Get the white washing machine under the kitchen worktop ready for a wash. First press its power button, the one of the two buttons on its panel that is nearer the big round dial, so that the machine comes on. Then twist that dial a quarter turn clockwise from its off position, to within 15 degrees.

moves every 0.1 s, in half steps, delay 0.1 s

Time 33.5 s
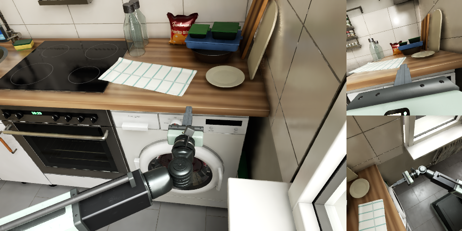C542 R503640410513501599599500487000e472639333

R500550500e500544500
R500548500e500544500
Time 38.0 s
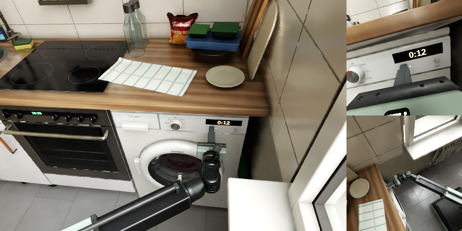C542 R527684428513505599599501487000e497680350

R450494454502500500540
R425492462502500500540
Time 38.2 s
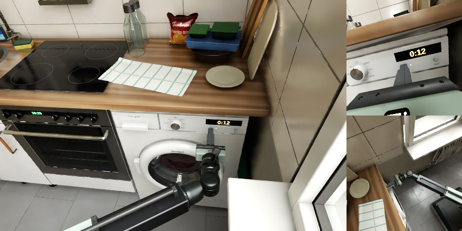C542 R523683424513505599599501487000e491680345

R406492477504500499540
R393490493504500499540
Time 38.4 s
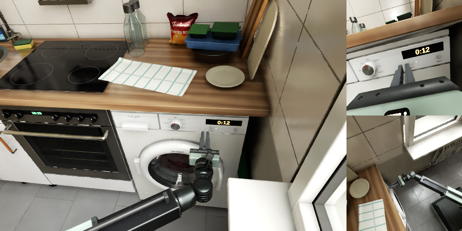C542 R515683420513504599599500487038e481680342

R394490505504500499536
R406490518504498499500
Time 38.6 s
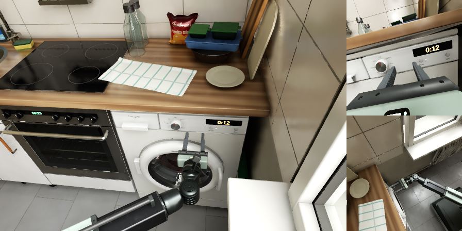C542 R503682420513502599599500487075e470680341

R424490526504498499500
R451494534
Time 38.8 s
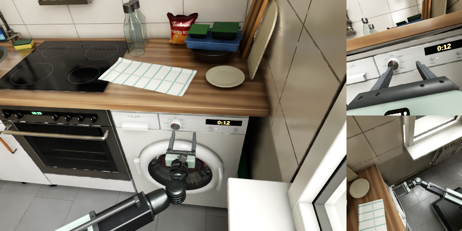C542 R493681422513501599599500487076e462680343

R474496537
R491498539
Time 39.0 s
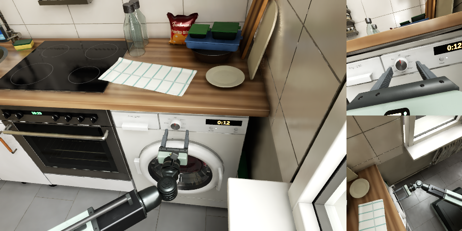C542 R489680426513500599599500487076e459680347

R501498539
R504500534500500500500
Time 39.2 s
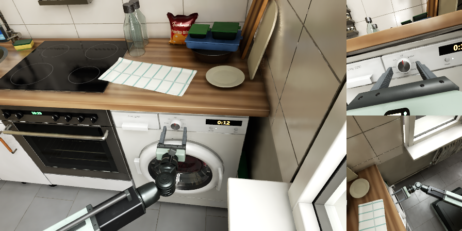C542 R488680430513500599599500487076e460680350

R504500524
R501500512
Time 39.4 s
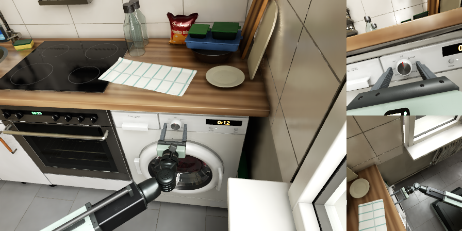C542 R489680433513500599599500487076e460680353

hold
R500498500
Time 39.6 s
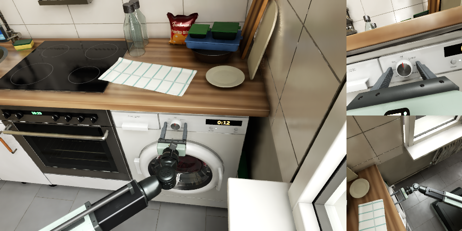C542 R489680434513500599599500487076e460680353

hold
R500500500500500500460
R500500500500500500460
R500500500500500500460
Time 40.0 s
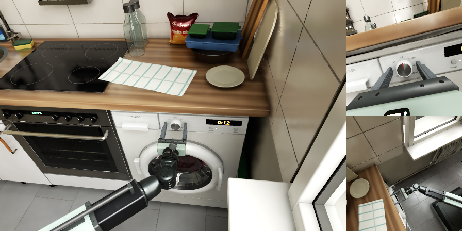C542 R489680434513500599599500487076e460680353

R500500500500500500460
R502500500500500500490
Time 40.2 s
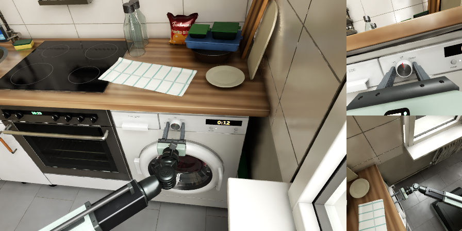C542 R489680434513500599599500487051e460680353

R502500500500500500490
R502500500501500506490
R502500500503500530500
